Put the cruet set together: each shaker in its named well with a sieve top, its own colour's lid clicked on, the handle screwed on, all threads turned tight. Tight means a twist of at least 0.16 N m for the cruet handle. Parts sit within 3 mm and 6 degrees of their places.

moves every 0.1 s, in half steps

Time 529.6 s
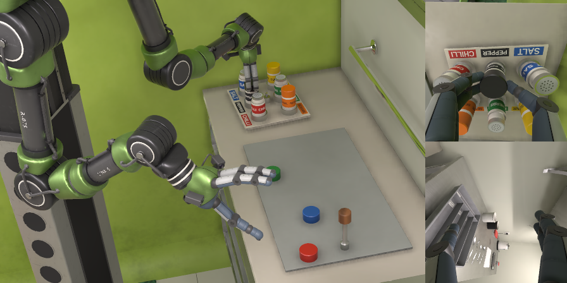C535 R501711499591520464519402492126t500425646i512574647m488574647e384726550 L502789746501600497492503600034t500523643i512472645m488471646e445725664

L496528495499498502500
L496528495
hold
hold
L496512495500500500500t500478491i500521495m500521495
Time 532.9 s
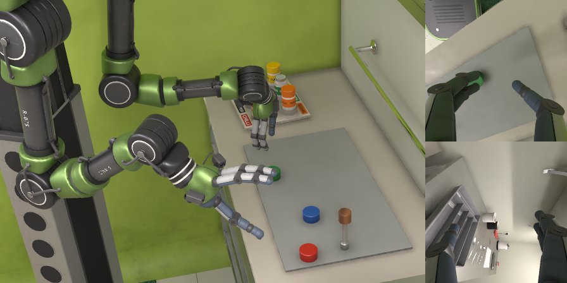C535 R502710500591520464519402492126t500425646i512574647m488574647e384726550 L510787661500600501545499589056t500537646i512464647m488464646e413725649

L510526395498520499500
L506528426
L503528453497508500500
L499522477
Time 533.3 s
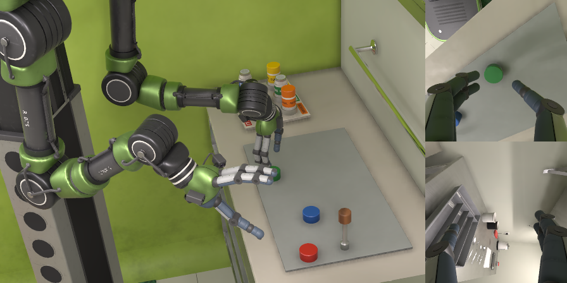C535 R502711500591520464519402492126t500425646i512574647m488574647e384726550 L512792649500600500552500586056t500537646i512464647m488464646e416726652

hold
L498504496500500500500
hold
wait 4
L500520497
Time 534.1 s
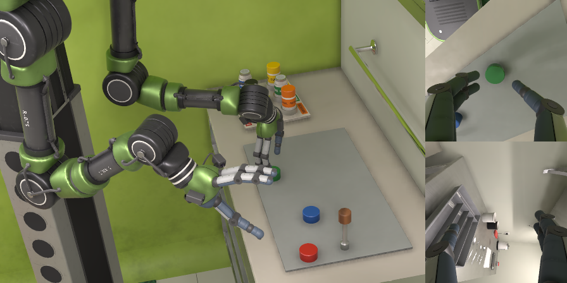C535 R502711500591520464519402492126t500425646i512574647m488574647e384726550 L512793648500600500552500586056t500537646i512464647m488464646e416726652

L500538497
L500554497
L500554497t500496500i500504500m500504501
L498546499t500495500i500505500m500505501
